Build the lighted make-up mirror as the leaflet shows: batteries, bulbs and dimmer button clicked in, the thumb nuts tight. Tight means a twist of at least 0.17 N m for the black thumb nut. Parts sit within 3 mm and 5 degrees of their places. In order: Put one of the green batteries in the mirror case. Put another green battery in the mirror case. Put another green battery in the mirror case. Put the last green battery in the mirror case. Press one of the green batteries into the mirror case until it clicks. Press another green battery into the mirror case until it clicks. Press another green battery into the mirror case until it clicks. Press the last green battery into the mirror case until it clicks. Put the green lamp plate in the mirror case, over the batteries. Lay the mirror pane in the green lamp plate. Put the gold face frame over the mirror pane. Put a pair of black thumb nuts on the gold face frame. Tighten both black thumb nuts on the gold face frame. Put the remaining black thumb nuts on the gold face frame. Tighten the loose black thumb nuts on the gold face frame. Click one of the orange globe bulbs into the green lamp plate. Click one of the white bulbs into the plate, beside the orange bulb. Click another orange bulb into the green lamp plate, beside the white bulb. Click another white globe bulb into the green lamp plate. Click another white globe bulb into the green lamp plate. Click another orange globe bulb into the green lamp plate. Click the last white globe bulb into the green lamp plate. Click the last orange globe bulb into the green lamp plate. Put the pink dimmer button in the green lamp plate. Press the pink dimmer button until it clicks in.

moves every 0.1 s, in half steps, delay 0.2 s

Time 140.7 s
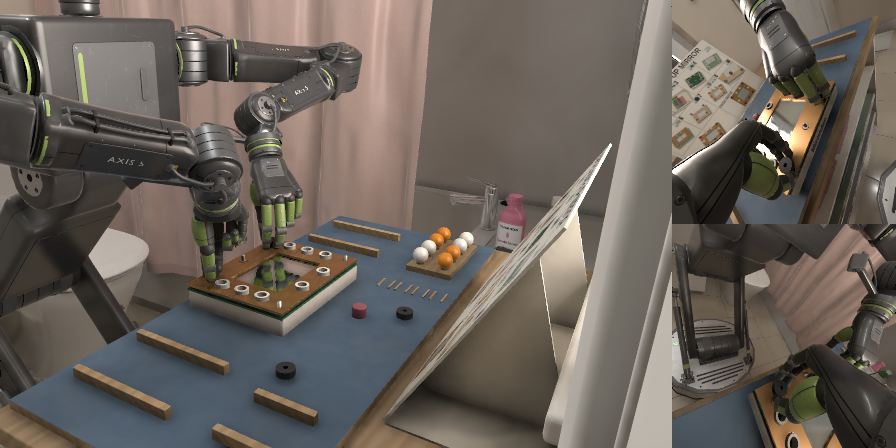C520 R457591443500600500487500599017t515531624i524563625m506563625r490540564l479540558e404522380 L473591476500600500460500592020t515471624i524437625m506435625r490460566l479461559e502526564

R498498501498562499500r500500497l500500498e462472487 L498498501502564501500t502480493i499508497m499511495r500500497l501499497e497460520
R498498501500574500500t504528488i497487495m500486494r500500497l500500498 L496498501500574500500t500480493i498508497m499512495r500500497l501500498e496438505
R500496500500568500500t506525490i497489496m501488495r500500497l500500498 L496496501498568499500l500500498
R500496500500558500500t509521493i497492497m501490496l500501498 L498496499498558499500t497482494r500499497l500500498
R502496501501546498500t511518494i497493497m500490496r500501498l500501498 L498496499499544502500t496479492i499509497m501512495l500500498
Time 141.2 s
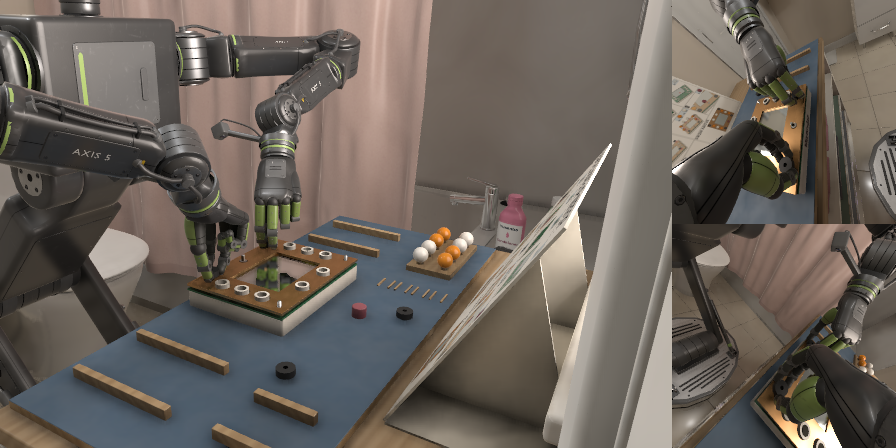C520 R456591443500600500529500596013t511533623i525561625m505562625r490540560l479540555e396518377 L473591476500600501502499600014t519467623i523439624m505437625r490460561l479460555e501517567

R502496501501532498500t512516495i497494498m499491496l500501498 L498494499499532502500t495476490i499511496m501512494r500499497l500499498
R502496499500518500500t513514496i497496499m499492497r499501498e499480502 L498496499498518499500t494474488i499512495m500513494
Rm499491497r499501499l500501499 L498496499498508499500t492474488r500499498l500499499
Rt513515496i498494498m499490496 Li499512496l500499499
R502498501498502499500t512516495i498492497r500502499 L498494499t490475489i498511496r500499499
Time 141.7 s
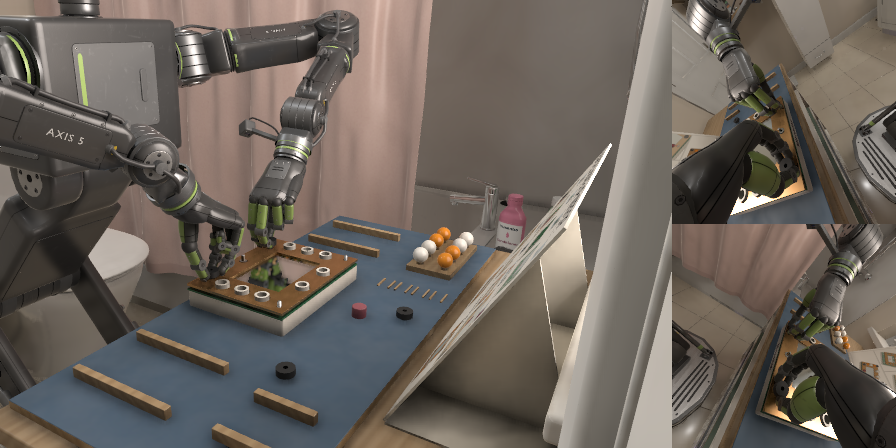C520 R456591444500600501561499579015t510532623i524561625m506563625r490541557l478541551e393511377 L473591476500600500537500593012t523466623i523439624m505439624r490459557l478460552e501510564

R498498501m500494497 Lt490476489i498510497m501512494r500499499l500499499
Rt510518494 Lt489478490i498508497
Rt509517495m500495498 Lt491482493i499507498m501510496
R496498501500492500500t504507498i499496499m500497499 L498496499501492498500t495492497i500503499m500504498
R496498501499480502500t500499500i500501500m499500500 L500496500501480498500t500501500i500499500m499500500e500512508
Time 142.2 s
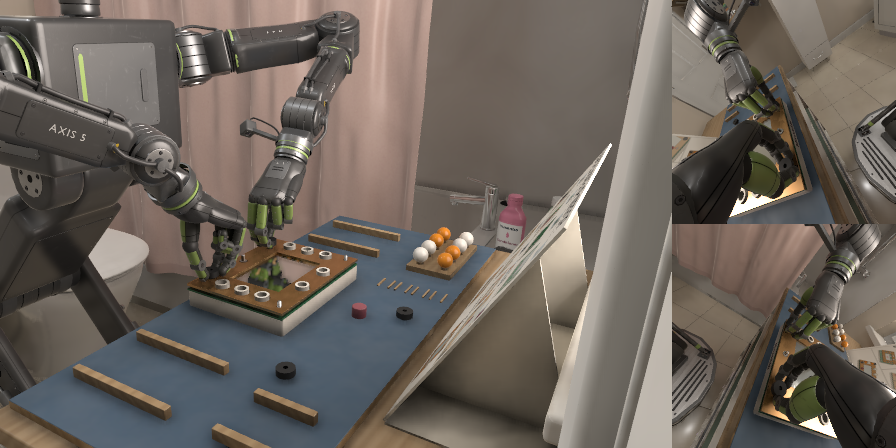C520 R457590443500600500561500579015t513531624i524562625m506561624r490543556l478542551e393510377 L473591476500600500538500593012t522466623i523440624m505439625r490458556l478458551e501510564

R496498501499462502500t500497500i500502500m500502500 L500498500502462501500t500502500i500497500m499497500e500542521
R498500501500446500500t500495500i500504500m500504500 L499498502502446501500t500503500i500496500m500495500
R498500501500438500500t501494500i500505500m501506500r500498504l500499503 L499498502501438498500t497506500i500493500m501494500r500501504l501502502
R498498501500436500500t502496500m501507500r500499504 L498500499499436498500t495506501i500493501m501495500l501503503
R499498502500438500500i500501500r500497504l501498506 L498500499498438499500t495504501i500497501m501497500r500502507l500501504
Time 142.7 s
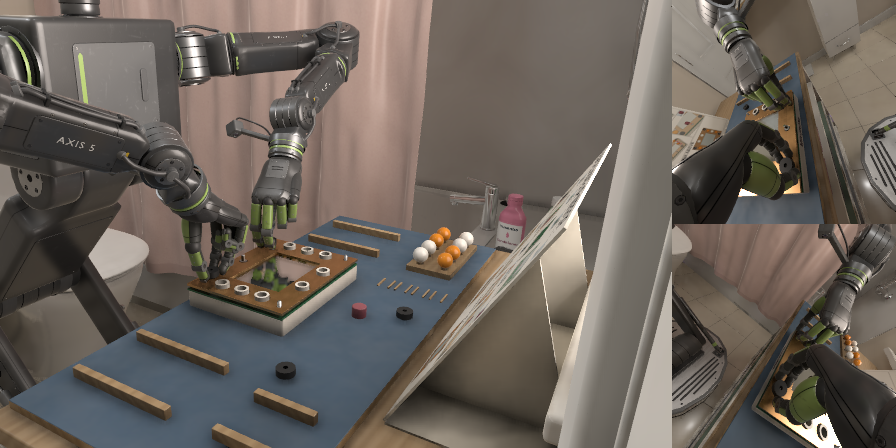C520 R456591443500600500538500592021t513529624i524566625m505563625r490543556l478542551e395515377 L473591476500600501512499599018t522469624i524437624m504436625r490458556l478458551e501516567

R500498500502442501500m500502500r500499505e539516515 L498498501500442500500t496502501l500501503
R500498500502460501500m500499500l500500503 L498498501500460500500r500500504l500499504
R500498500501484498500r500501503l500500502 L498498499498482499500m501500500r500500502l501500504
Rr500500502l500500502 Lr500500502l501500504
R498498501498500499500r500500502 Li500499500l500500502
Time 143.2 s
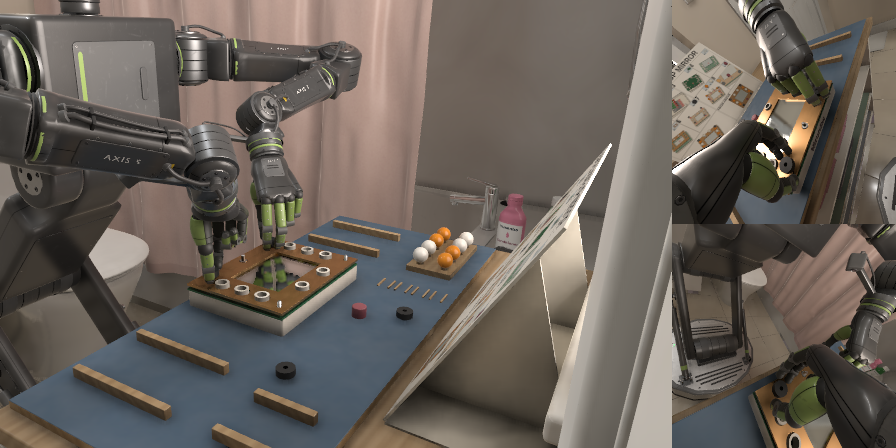C520 R456590444500600501488499599030t514525624i524569625m506570625r490540563l479539557e404521380 L473591476500600500461500592029t516476625i524432625m506431625r490460564l478461556e502526564

Ll500500501
hold
hold
Rt501504500i500495500m500496500 Lt499493499i500505500m500504500
hold
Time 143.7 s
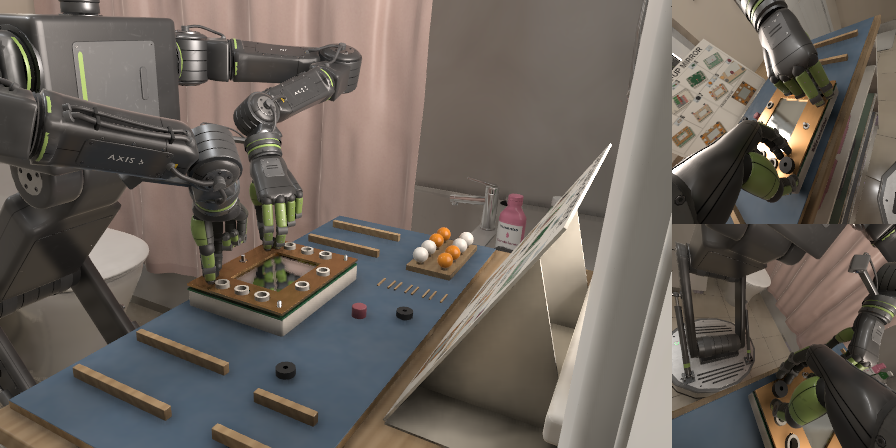C520 R456591444500600500486500599029t514525624i524569625m506569625r490540566l478539559e404521380 L473591476500600500460500591030t516476625i524431625m507431625r490460566l479461559e502526564

Ri500495500m500496500 L500498500500502500500t500494500i500505500m500504500
R498498499500502500500t500503501i500496500m500496501 Lt500499500i500504500m500504500
Lt500501500i500501500m500502500
R498498499500504500500t500501500i499500500m500497500 L498498501500502500500t501489496i499505498m500504498r500500499l500500499
R498498499500510500500t501511497i498493498m500495497r500500499l501500499 L498498501500512500500t502476492i498510497m499509496r500500497l500500497
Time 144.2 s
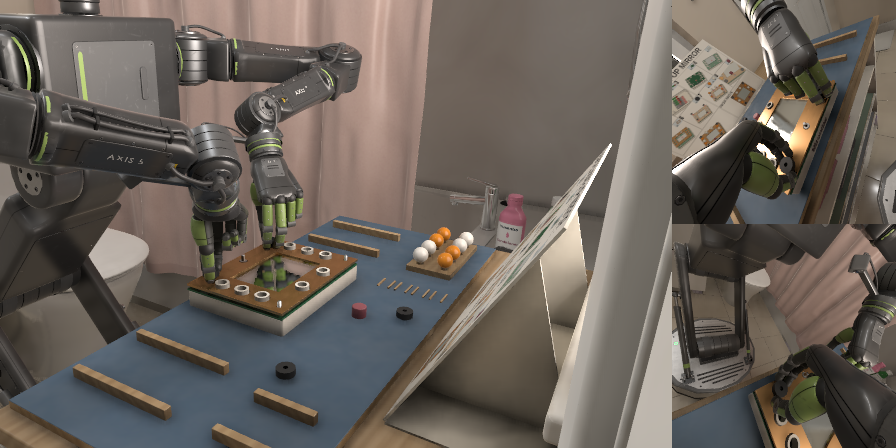C520 R456590444500600500487500599020t515529625i524563626m506563626r490540566l478539559e404521380 L473591476500600500460500592020t515471625i524436626m507436625r490460566l479461559e502526564

R498500499500522500500t502522492i498488496m499490495r500500497l501500497 L498498501500524500500t503469487i497515495m499513494
R498500499500548500500t502519494m499491496 L498498501500548500500r500500497l501499497
R498498501498570499500t503518494r500500497e457472484 L498498499502570501500t503471488i497516494m500514494r500500497l501499498e496448515
R499498502499574498500t505522492i498489496m500489495r500500497l500500498 L496498499500574500500i498516494l501499498
R500498500501566498500t507524491i498489496m500487494l500500498e472460495 L494496498500566500500t498472488m500512495r500500497l500500498
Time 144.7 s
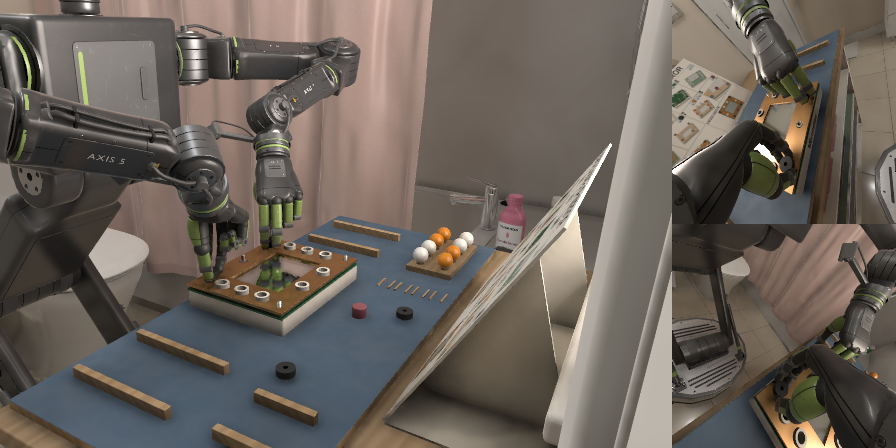C520 R456591444499600499521501598016t512531624i524560625m506563625r490540563l479540557e397518377 L473591476500600501494499600014t519467624i523437625m505438624r490460561l479460556e501520568

R500496500501554498500t509525490i497489496m500486494r500500497l500501498 L494496498500554500500t495473488m500511495l500500498e501450475
R500496500500540500500i497490496l500501498 L498496499498538499500t493474489i498513495m500510495r500499497l500500498
R502496501500526500500t512522492i497491497m499486494r500501497l500501498e498490501 L498496499498526499500t492476490i498512496m500509496l500499498
Rt513519493i497492497m499488495l500501498 Lt490477491m500508497
Rt514518494i498494498m499490495l500501498 Lt489478491i499512496m500507497r499499499l500499499
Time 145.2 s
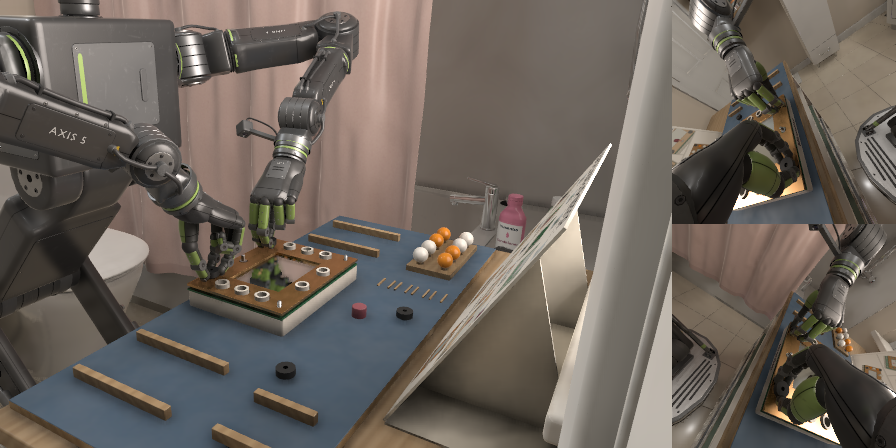C520 R456591444500600500559500581013t508533623i525559624m507564625r490540559l479541554e393511377 L473591476500600500534500594013t522467624i523438625m506439624r491459558l479459553e501510565

Rt514515495i498496498m499491496r499501499 Lt488479491i499511496
Rt514514496i498497499m499490496 L498496499t487480492m501506498r499499499
R502496499498498499500t508509498i499498499m500494498r500501500 L498496499500498500500t493488496i499506498m501504498
R503498497498486499500t499502500i500499500m500499500r501500500 L500496500500486500500t499498500i500501500m500501500r501500500
R505498497498472499500t497499500i500501500m500502500 L500498500500472500500t501501500i500498500m499499500
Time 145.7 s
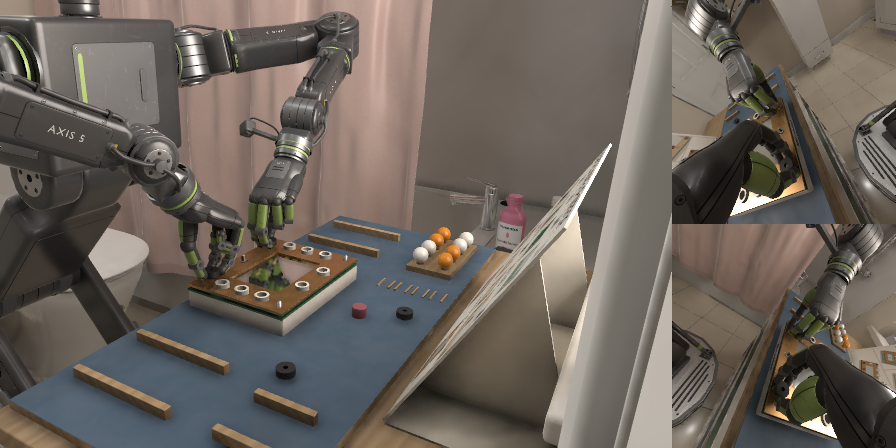C520 R456591444500600500560500580016t512531624i524559625m506564625r490542557l478542551e393511377 L473591476500600500536500593014t521468624i523439625m506439624r490458556l478458551e501510564

R503498497500456500500t498497500i500503500m500504500r500499500 L498498501502458501500t500503500i500496500m499497500e500534516
R505498497500444500500t499495500i500507500m500506500r500499502l500499501 L498500501502446501500t499505500i500494500m500494500r500501502l500501501
R502498501500438500500t502495500i499508500r500499504 L501500502500438500500t496506500m501493500r500502503l500500503
R499498502502436501500t504497500i499507500m500502500l501498505 L499498502498436499500t495504500m501496500r499501506l500501504
R497498503502438501500i499503500m500499499r499501505l500500504e541520516 L498498501498438499500t495502500r499501504
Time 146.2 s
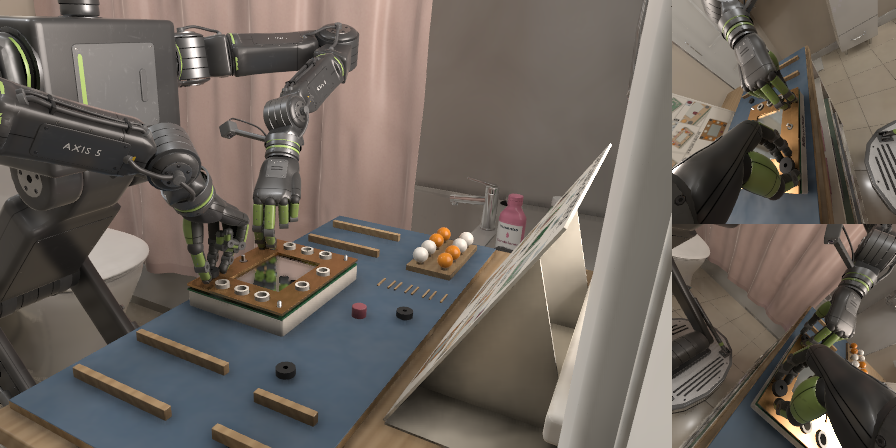C520 R457591443500600499529501596026t510527624i525565625m506569625r491541558l478541552e395516377 L473591476500600501502499600024t521472624i523433625m505434625r491459558l478459552e501516567

R497498503500446500500t503500501m500499500r499501504l500499503 L498498501500448500500l501503504
R499498502500468500500i499499500m500499500l500500502 L498498501500468500500t498500500m500500501r500500502l501502503
Rt501500500r500500502 Lr500500502l501501503
Rl500500502 Lr500500502
L498498499r500500502
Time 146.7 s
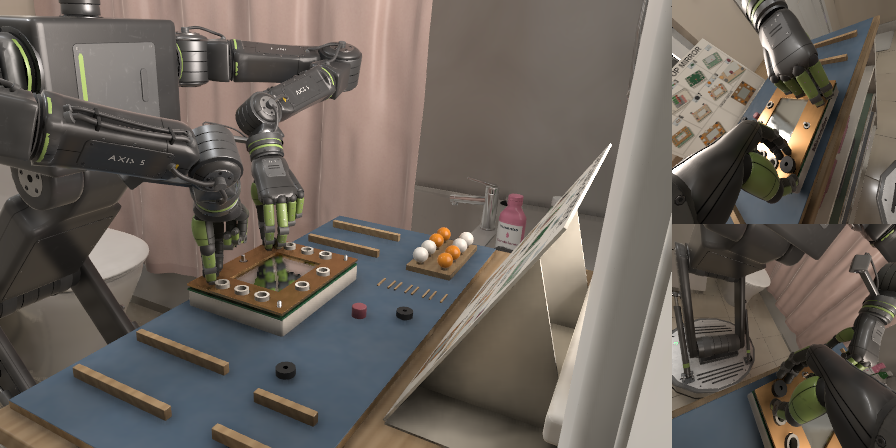C520 R457591444500600500486500599029t515525625i523569625m506569625r490541564l478540557e404522380 L473591476500600500459500591029t515475624i523432625m506431625r490460564l479461558e502525564

R498498501t500504500i500496500m500495500r500499501l501499502 Lt500495500i501504500m500506500l500500501
hold
Rt500504500i500496500m500495500 Lt500495500i500504500m500506500
R498498499500502500500t500504500i500496500m500496500 L498498501501502498500t500496500i500504500m500504500
Rt500504500i500496500 Lt500495499i499502500m500503499
Rt501505499i500498500m500497499 L498498501500502500500t501487496i499506498m500507497r500499498l500500498
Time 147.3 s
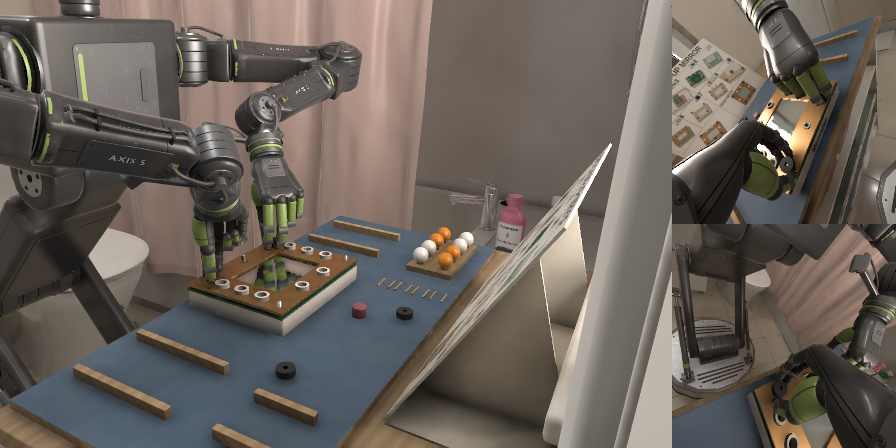C520 R457591444500600500486500599021t515529624i523565625m506564625r490540566l479539560e404522380 L473591476500600500460500591020t515471624i524435625m506436626r490460566l479461560e502525564

R498498501500504500500t502516494i499493497m500492496r500500498l500501498 L498498501500504500500t502479492i498510496m500511494r500500497l501500497
R498498499500512500500t503527489i498487495m499487494r500500497l501500497 L500498500500512500500t502479492r500500497
R498498499500522500500t504529488i498486495m499486494r500500497l501500497 L498498499500522500500t502479492i499510496r500500497l501499497
R498496501498540499500t504529488i498485495m499485493r500500497l501500497e472484488 L498496499500540500500t502478492i499511497m499510496r500500497e497474518
R498496501499554498500t506529488r500500497 L498498499500556500500r500500497l500500498
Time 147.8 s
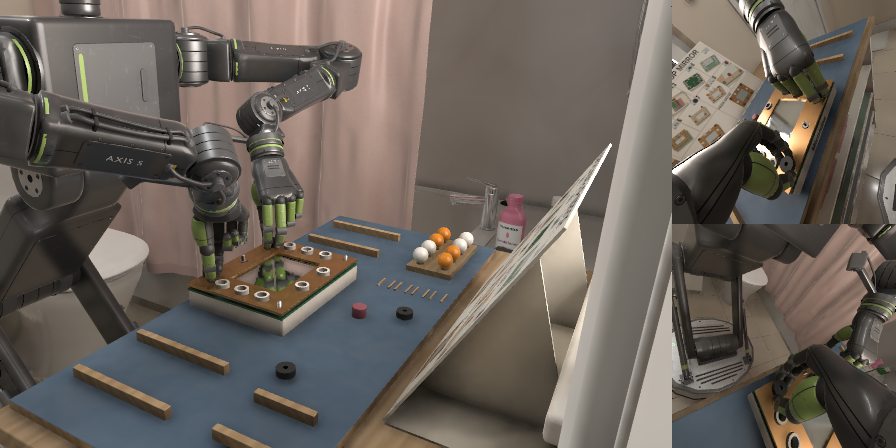C520 R457591443500600500491500600016t514532624i523563625m506562625r490540564l479539558e403522380 L473591476500600500464500593016t515469624i523437625m506438625r490460563l479461557e502525565

R498496499501560498500r500500497l500500498 L496498499500564500500t500477491i498512496m500510495r500500497l500500498
R498496499500560500500t510528488i498489496r500500497l500500498e471466492 L496496499500564500500l500500498
R498498499500556500500t512525490i498490496m500487494l500500498 L496496499499558502500t497476491i498512496m500510496r500499498l500499498
R500498500498554499500t514522492i497491497m500489495r500501497l500501498 L494496498499554502500t494474489i498514495m500510496r500499498l500499498
R498496501500546500500t515519494m500490496 L492494498498546499500t492474489i498515495e503500490
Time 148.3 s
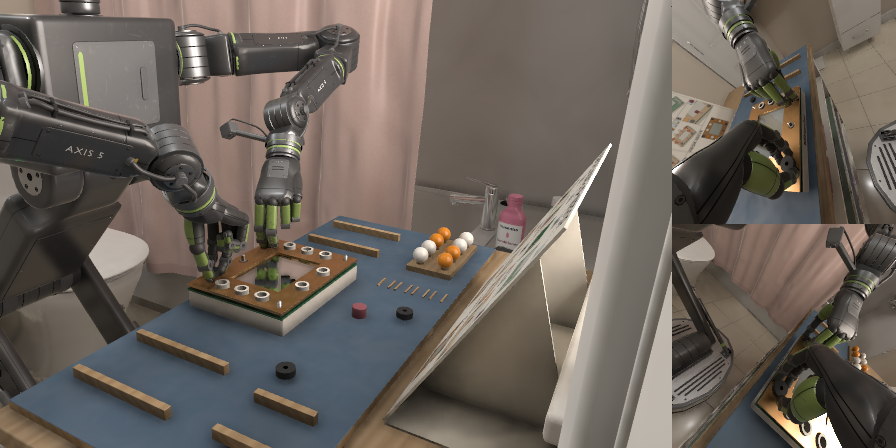C520 R456591443500600500537500593013t508533623i525561624m506561625r490540560l479539554e395516377 L474591476501600501512499599014t521467623i524437625m505441624r490460559l479460553e501515567

R498496501501534498500t516518494i497492497m499490496l500501499e490494497 L492494500498536499500t490475489m501507496r500499499l500499499e501522496
R500496500501520498500t516517495i497492498m499491497r500501499l500501499 L492496500500522500500t488477490i498513495m501505497e503516497
R501496498500510500500t513516495i497494498m500492496 Lt487479491m501504497r499499499l500499499e502506494
Rt513515495r499501499l500501499 Lt485481492i498511496m501503498r499499499
Rt510514496m500495498r499501499 L491494502500504500500t485482493i498510497r499498499
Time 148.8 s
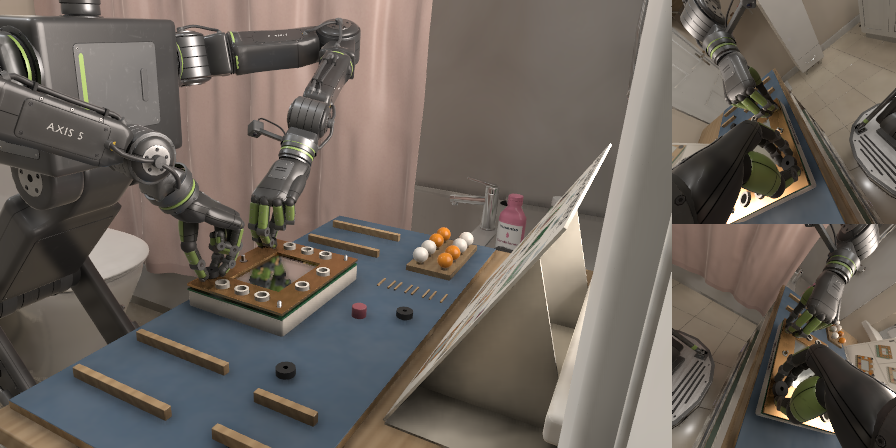C520 R456591444501600500566499575015t511532624i525561625m506562625r490541557l478541552e392511376 L474591476500600500546500589012t524467623i524437625m505443624r490459557l478459551e501514565

Rt510517494i498491497m499493497r499502499 Lt485482493
Rt510523492i498489496m499491496 Lt487480492r500499500
Rr500501500 Lt491481493
R496498501500490500500t505511497i499495498m500496498 L492496500500490500500t494491497i499505499m500502499
R496498501500472500500t500499500i500501500m500501500r500499500 L492496500500474500500t501500500i500499500m500500499
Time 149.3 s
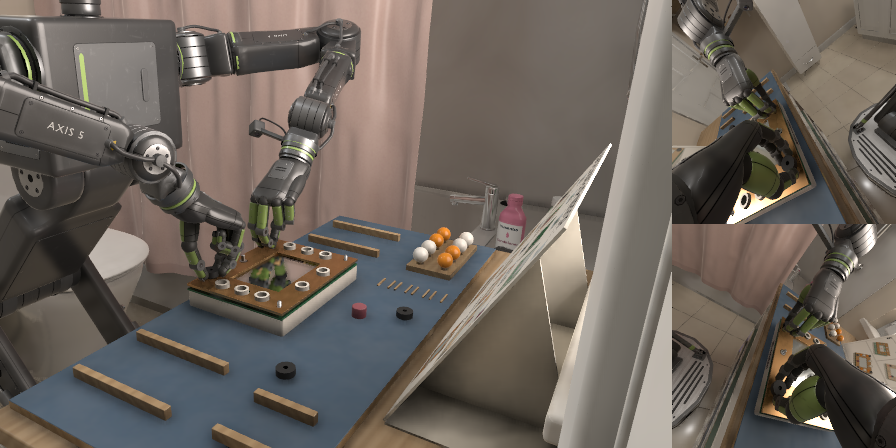C520 R457590443500600500567500574015t514531624i523563625m506560624r490543556l478542551e392511376 L474591476500600500547500588014t519468624i524436625m505441624r490457556l478458551e501514565

R495498503499466502500t500497500i500502500m500503500 L492494500500468500500t501502500i500497500m500498500
R495496503500468500500t500495500i500504500m500505500 L494494500502470501500t501504500i500495500m500496500
R498484501500478500500t501493500i500507500m501509500r500499502l500499502 L496482499502478501500t499507500i500493500m500490501r500502502l500501502
R501468498500490500500i500506500m501509500r500499504l500499503 L501464496500486500500t496507500i500496500m501489501r500501503l500501503
R514466479500494500500t501496500i500502500m501505500l501498506 L524464480500482500500t496504500m501493500r500502506l501502506e499478496
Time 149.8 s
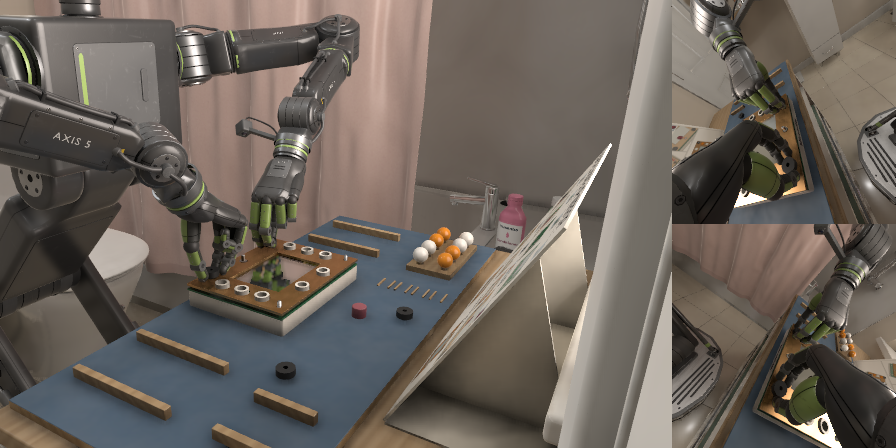C520 R456590444500600500547500588023t513528624i523567625m506564624r490542556l478542551e393514376 L474590476500600500525500597022t520472624i524432625m505437624r490457556l478458551e501512566

R530476450500492500500m500501500r500499506l500500504 L555478457500466500500m501498500r500501504l500501504e504486470
R544486431500490500500m500500501l500500502 L577490438500456500500t498500500l500500502e509500453
R552494423500486500500r500499505l500500502 L583496432500452500500r500500502l500500502e510506447
R553498421500484500500r500500502 L583498432500450500500e510508442
R553498421500486500500r500500502 L583498434499448498500r500500502e507510436
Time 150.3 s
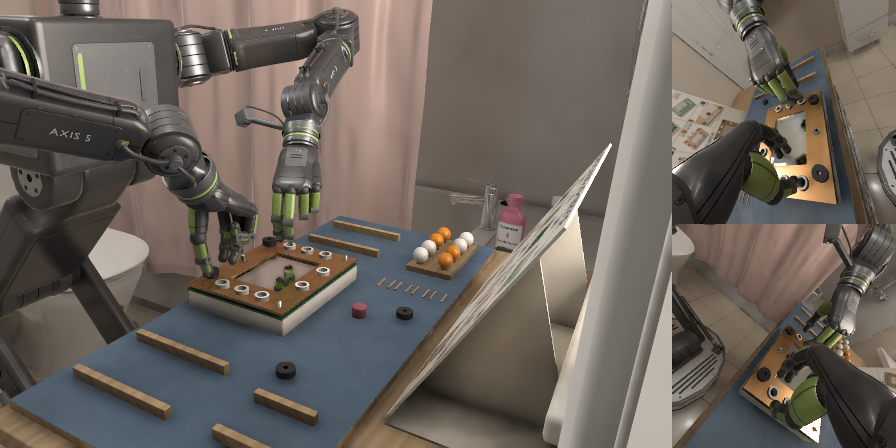C520 R462584434500600500541500591033t514523624i523570625m506571625r490540563l478540556e392515376 L484584467500600500502500600034t516478624i524429625m506429625r490459562l478460556e501509561

R553498421500486500500l501500501 L585498434499448498500r500500502l501500501e505510431
R553498421498486499500l501500501 L585498432501448498500r500500502l501500501e502512426
R553500419498486499500 L585498432501448498500r500500502e498512418
R553500419498486499500l500499501 L583498434499450498500l500500501e492512415
R549514428498486499500 L577510438499454498500l500501501e488522414
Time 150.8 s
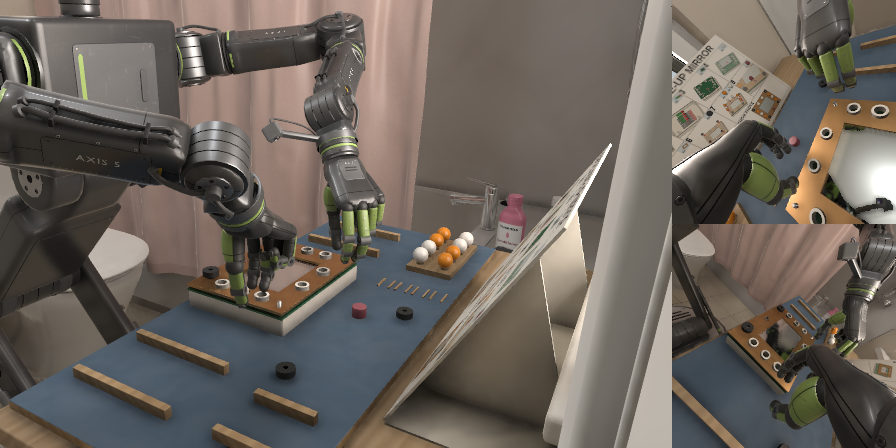C520 R477584412500600500528500596033t514523624i523570625m506571625r490540566l479540558e401521379 L507584448500600500455499589034t515478624i524429625m506429625r490459565l479460558e503511543

R538536444498490499500 L569530446501458498500e485538419
R522546465498494499500 L547542463499470498500e486538438
R508540486 L521546485499486498500e491534464
R501524498 L504534499e496524484
R498508501
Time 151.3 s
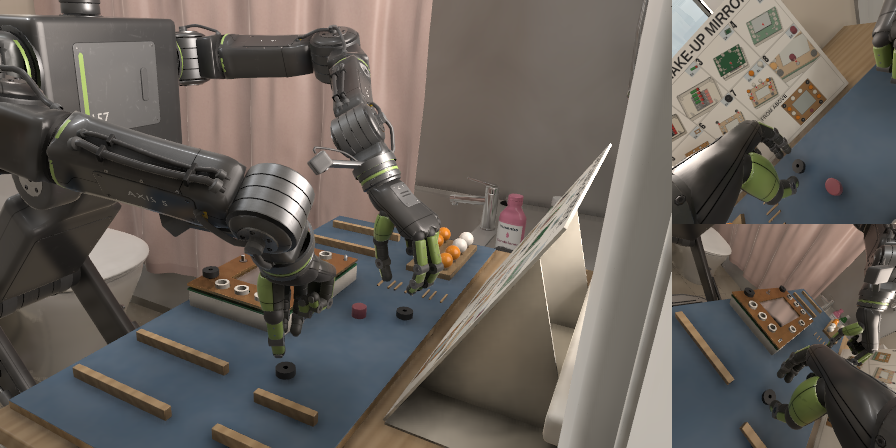C520 R489591395500600500517500598033t514523624i523570625m506571625r490540566l478539559e417528388 L526590432500600500424500565033t515478624i524429625m506429625r490459566l478461560e500518523

hold
R498498501500500500500
hold
R499498504
hold
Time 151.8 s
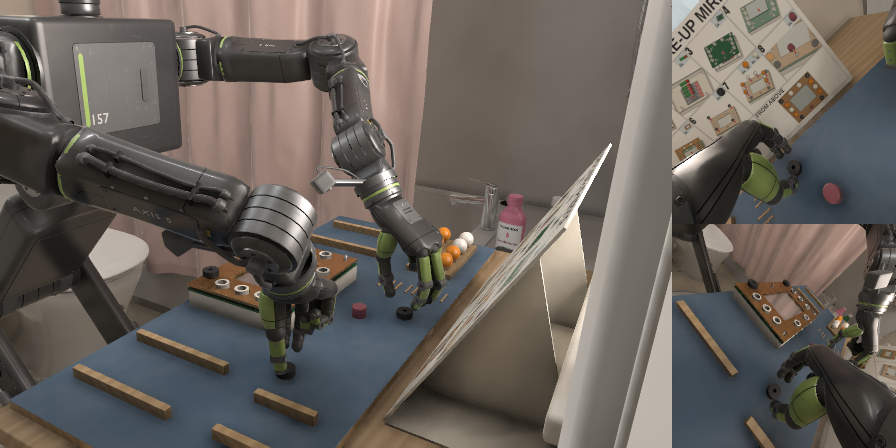C520 R489594395500600500517500599033t514523624i523570625m506571625r490540566l478539559e418530389 L527594432500600500423501564033t515478624i524429625m506429625r490459566l478461560e500520521

L499498504
R498496506 L498498506
hold
hold
L499496502
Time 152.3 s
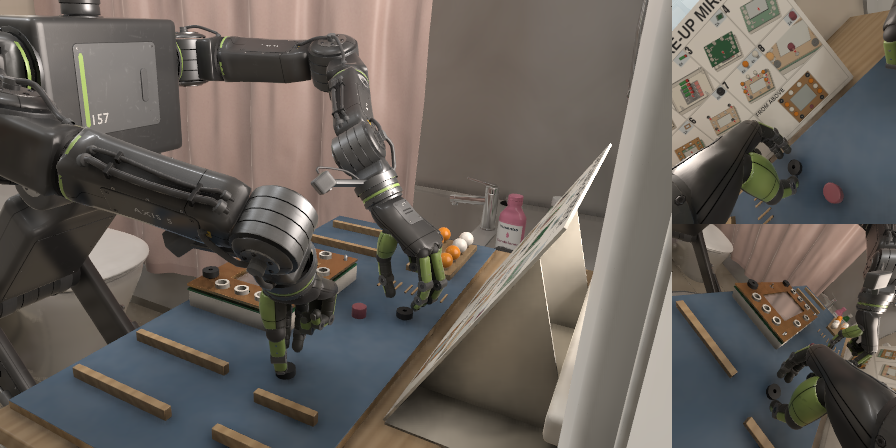C520 R489594395500600500517500599033t514523624i523570625m506571625r490540566l478539559e418530389 L527595432500600500423500564033t515478624i524429625m506429625r490459566l478461560e500520521

hold
R497500503 L499498502
R498508501 L499508502
R498516499 L498518501499500502500
R498520501 L498524501
R498518501 L498520501500500500500
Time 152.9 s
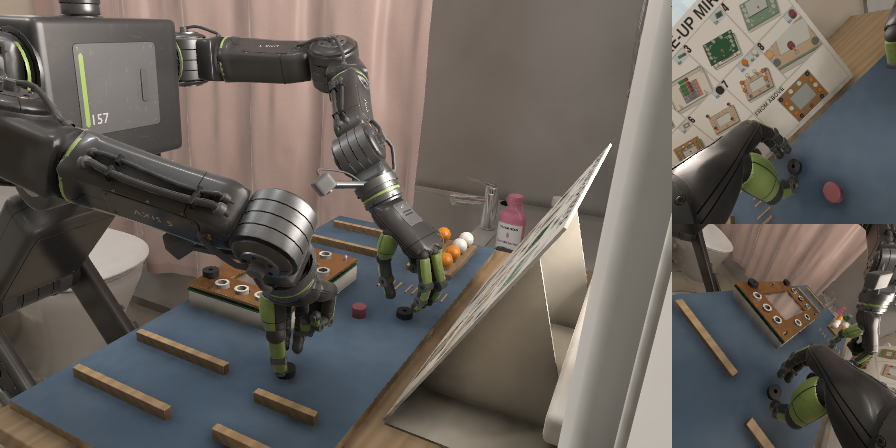C520 R489595395500600500517500599033t514523624i523570625m506571625r490540566l478539559e418530389 L527596432500600500423500564033t515478624i524429625m506429625r490459566l478461560e500521521

R499510504 L499510502
R499502504 L499502502
hold
hold
hold
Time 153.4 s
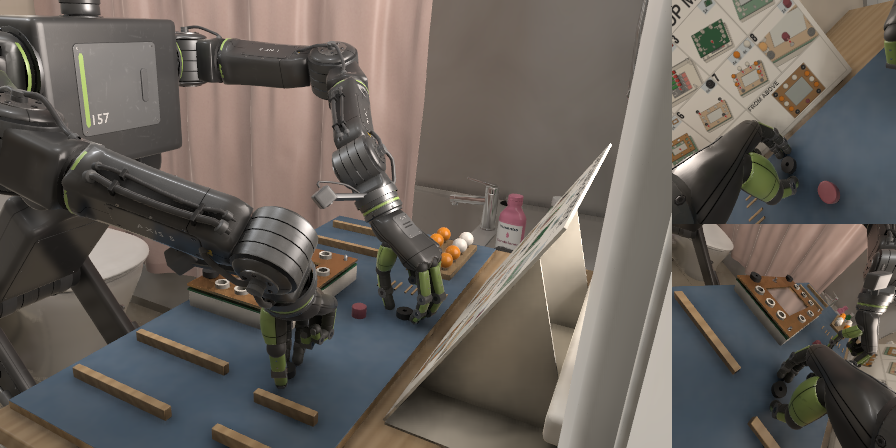C520 R489599395500600500517500599033t514523624i523570625m506571625r490540566l478539559e419533390 L527600432500600500423500564033t515478624i524429625m506429625r490459566l478461560e499524521

hold
hold
R498496501
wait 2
R498498501
hold
Rt501509501i501496501m500495500 Lt500491500i500504500m500504500
hold
Rt501504500i500495500m500495500 Lt500496500i500504500m500505500
Rt500503500i500494500m500495500 Lt500497500i500504500m500505500
Rt500506498i499496499m500497499 Li500504500m500505500
Rt501515496i499493498m500495498r500500497l501501498 Lt500501500i499500500m501500500
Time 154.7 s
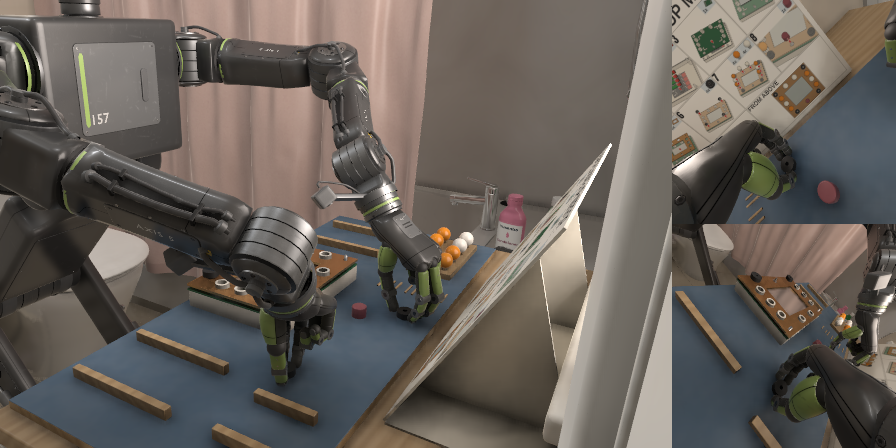C520 R489599395500600500517500599022t515530625i524566626m506566625r490540566l478539559e419533390 L527600432500600500423500564022t515470624i524433625m506433625r490459566l478461560e499524521

Rt502523492i498490496m499492496 Lt501493498i499502499m500502499r500500499l501500499
Rm499490495r500500497l501501497 Lt501485495i499506498m500505497r500500497l501500497
Rt502521492i499489496m499489495r500500497 Lt502481494i499509498m499508497
Rr500500497l500500498 Li499509497r500500497l501500497
Rr500500497l500500498 Li499511497m499509497r500500497l501499497
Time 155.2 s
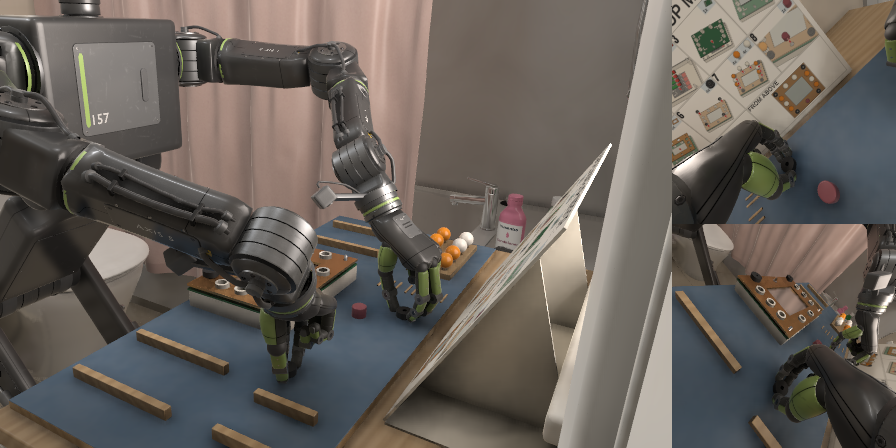C520 R489599395500600500517500599016t515533624i523563625m506564625r490540563l479540557e419533390 L527600432500600500423500564017t515468623i523435625m507436625r490459564l479461558e499524521

Ri498490497m500490496r500500497l500500498 Lt502483494
R497486503 L498486501t502482494r500500497l500500498
R497464503r500501497l500501498 L497468503t502481494i498511497m500509497l500500498
R498448508501492498500 L493446511500492500500r500499497l500500498
R496440515501478498500 L485430525498482501500t502481493l500499498e505454520
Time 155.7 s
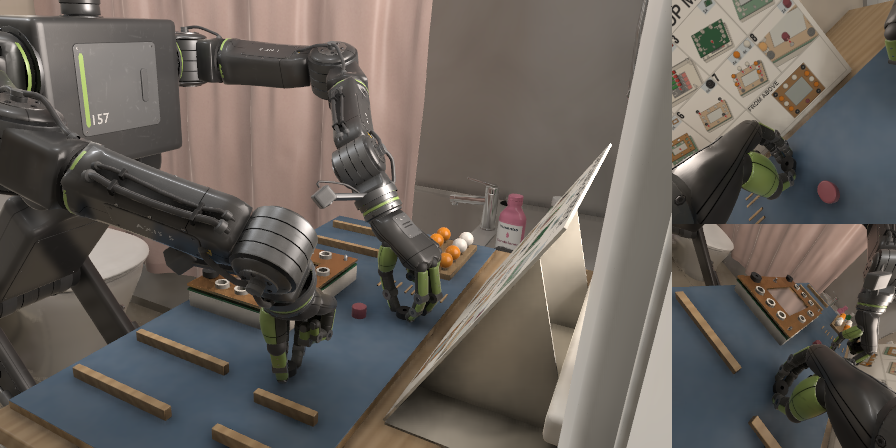C520 R489597395500600500517500599016t515533624i524563625m506564625r490540559l478540554e418531389 L527598432500600500423500564016t515468624i524436625m506437625r490460560l479461554e500522521

R492446529499458496500r500501499l500501498 L471436544495466503500e506450533
R491456541500438494500 L457458567493446504500r500499498l500499499e506460539
R490472551502424494500 L447480581490434506500e506480533
R489484555504416493500r499501499 L443492586491428504500e505488528
R487494556504414493500 L443498586491430504500m500509496r499499499l500499499e502496515
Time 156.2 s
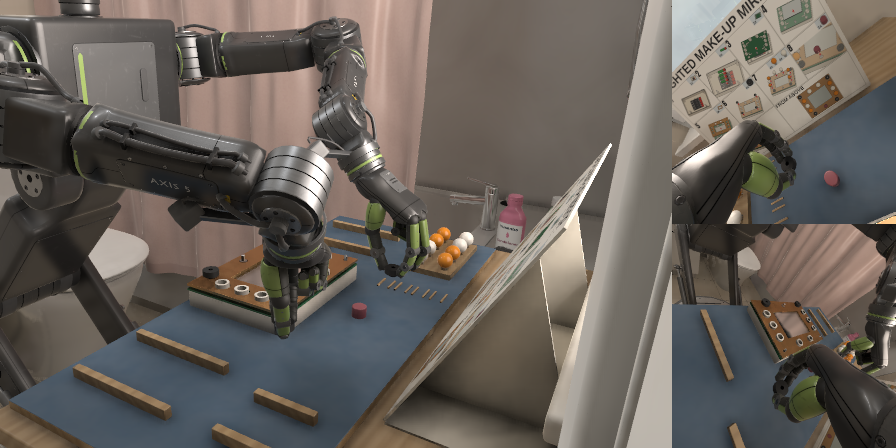C520 R488585401504600501480500598016t515533624i524563625m506564625r490541557l478542551e424526394 L519584443499600495407501537016t515467624i524436625m506437625r490458557l479459552e501511530

R487496555504412493500 L442498582491432502500
R488498553505412495500e541494547 L453504564494446500500
R490498553507416496500e536488543 L470514540496466499500
R493504542507434498500 L486516519500484500500
R495514526504458499500 L494508507
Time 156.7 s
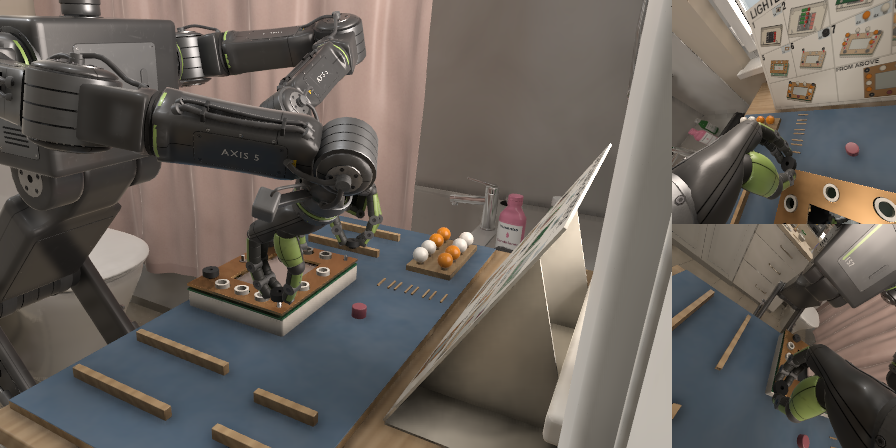C520 R485584416506599509415500552016t515533624i524563625m506564625r489542556l478542551e434523404 L507585462503599486402500481016t515467624i524436625m506437625r490457556l478458551e502512534

R495516511502480499500
R495508505500492500500
hold
R498498501
hold
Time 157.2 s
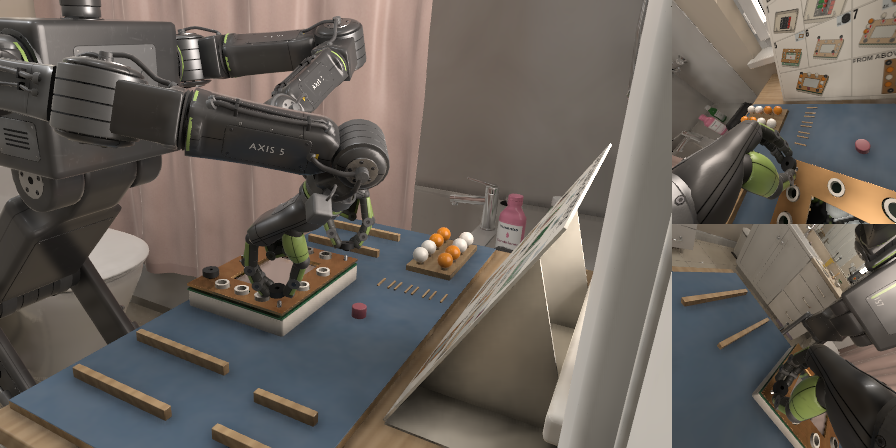C520 R484586421504599513403500526016t515533624i524563625m506564625r489542556l478542551e436525407 L506586464503599487403500477016t515467624i524436625m506437625r490457556l478458551e502513533

hold
hold
R498500499 L498500499
hold
L498498499
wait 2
R497500497 L498502501498498499500
R499502496 L496506501
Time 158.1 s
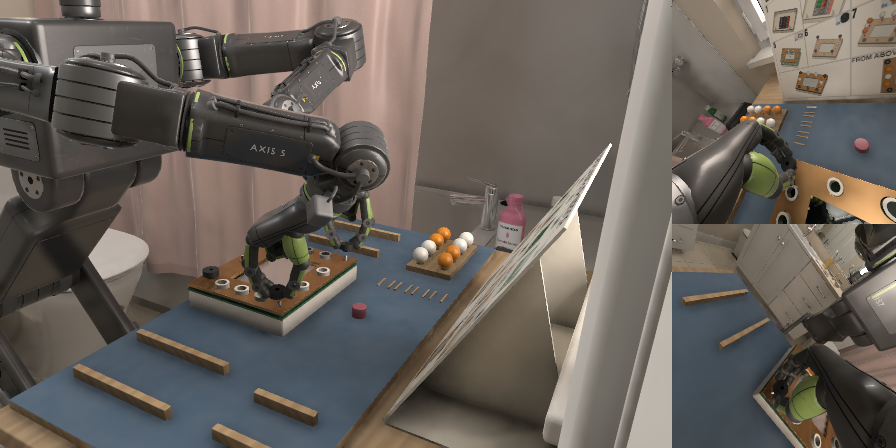C520 R484587421503599513404500526016t515533624i524563625m506564625r489542556l478542551e436525407 L506587464503599487403500477016t515467624i524436625m506437625r490457556l478458551e502513533

R499504496 L496506501
R498504499 L498504499
R497502503 L501504498
R498500506
R500500506 L499498496502500501500
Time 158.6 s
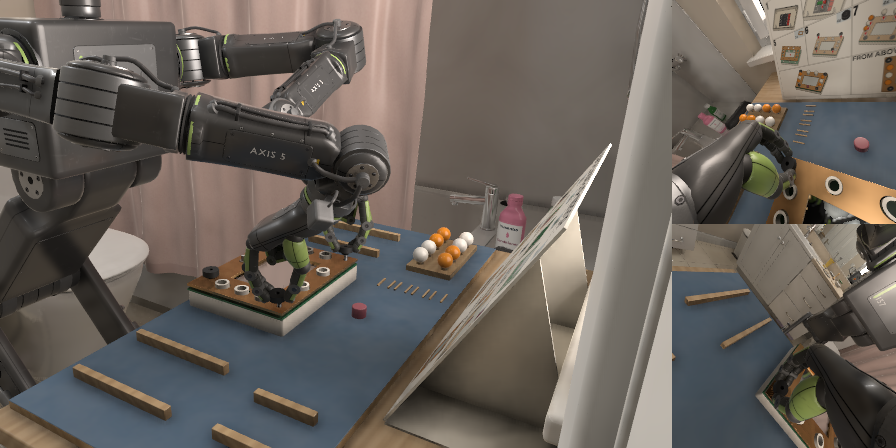C520 R484588420503599513404500526016t515533624i524563625m506564625r489542556l478542551e436526408 L505588464503599486403500476016t515467624i524436625m506437625r490457556l478458551e502514533

R500500506498500499500 L500498494504500501500t501482494i498512496
R498500506491500502500 L500500494510500503500
R499500504484500504500 L499502496515500504500
R497502503482500503500 L499504498515500504500
R498502501484500504500i498488496r500501500 L498504499513500504500
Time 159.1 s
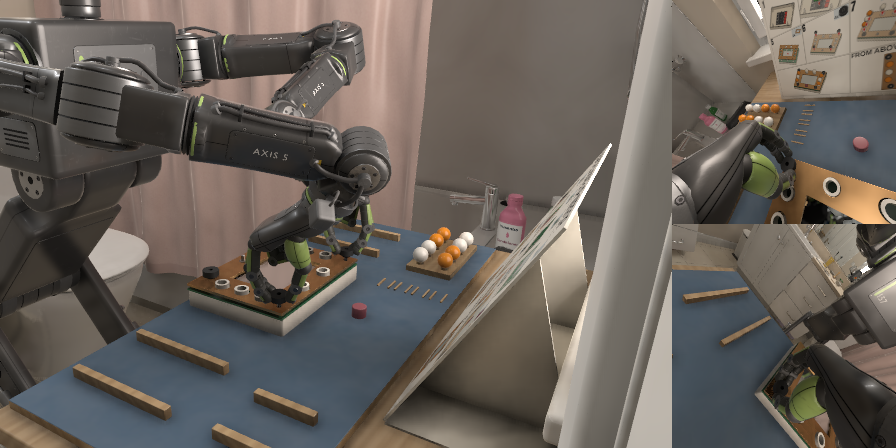C520 R485588422503599510404500526016t515533624i524563625m506564625r489542556l478542551e437526409 L506589463502599490403500476016t515468624i523436625m506438625r490457556l478458551e502515530

Lt503480493
hold
R496498499
hold
R498498501500504500500t501520493i498491497 L498498501500504500500
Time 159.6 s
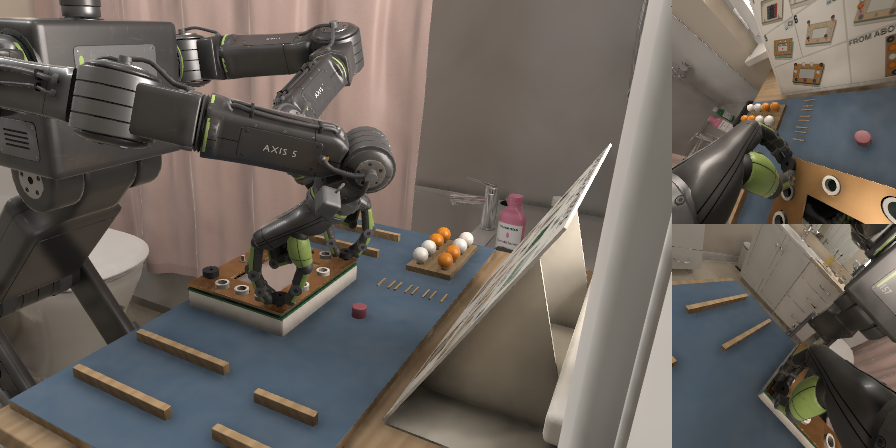C520 R485589422500600500404500526015t515533624i524562625m506564625r490543556l478542551e438526412 L506590463500600499403499476016t514468624i523437625m506438625r490457556l478458551e501515527

R497498503500524500500t501518494m500491497 L498498499502524501500t503482494i499510497m500507497e503486513
R495498505500548500500i499492497 L498496499500548500500t502483494i499509497
R495496503500574500500t501517494m500492497 L498496499500574500500t502484495
R495496503500596500500i499493498e456502440 L498496499498596499500m500506497e509486579
R496496501500604500500 L498498499498606499500t502484495i499508497
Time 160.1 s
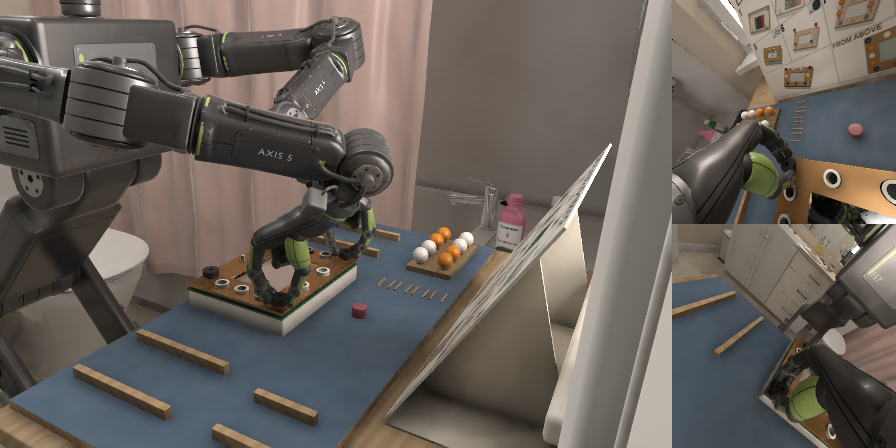C520 R485589422500600500410500543016t515532624i523562625m506564625r490543556l478542551e437526409 L506590463499600500400499494016t515468624i523437625m506438625r490457556l478458551e502513530

R498494501500604500500 L498498499498606499500e501486585
R498496501500598500500t501517495 L498496499500598500500t502484495i499508498m500506498
R498496501500590500500e431490442 L496498499500590500500
R498494501501578498500t501516495 L496498499498576499500t502485495i499508498e492466514
R499494502501558498500 L496496499498558499500
